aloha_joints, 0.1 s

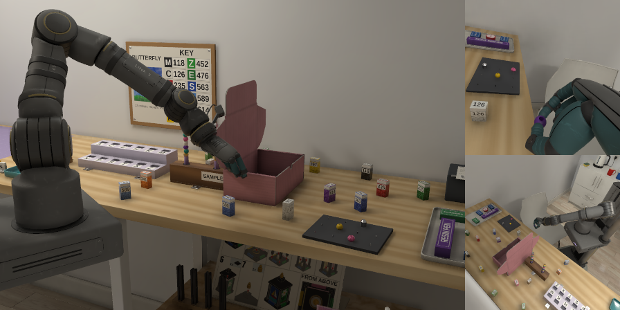R joints -71 39 -76 126 -9 24 118, 470 -91 120, 47 -4 -88, -9 -100 -1, 3, tips 15 27 90, 15 48 92, 6 37 53. Torso joints 502. Base. Camera -170 -1005 498, 54 80 -28, 83 -56 -1
[-1.245, 0.678, -1.330, 2.200, -0.149, 0.414, 2.053, 0.04, 0.015, 0.027, 0.090, 0.015, 0.048, 0.092, 0.006, 0.037, 0.053, 0.502, 0.000, 0.000, 0.000]

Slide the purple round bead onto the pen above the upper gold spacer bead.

[-1.590, 0.680, -1.455, 2.233, -0.120, 0.641, 2.147, 0.00, 0.015, 0.031, 0.089, 0.016, 0.043, 0.090, 0.006, 0.037, 0.053, 0.502, 0.000, 0.000, 0.000]
